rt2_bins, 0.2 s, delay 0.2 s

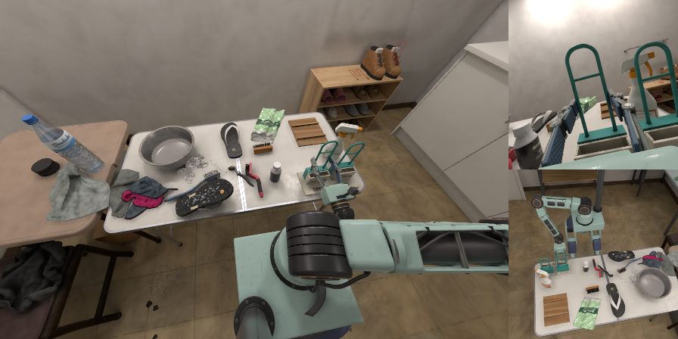R 372 -233 144, 99 2 15, 2 -100 1, 66. Base. Camera -10 124 728, 55 -9 -83, -16 -99 0

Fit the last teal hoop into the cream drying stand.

0 128 128 119 128 128 128 137 128 128 128
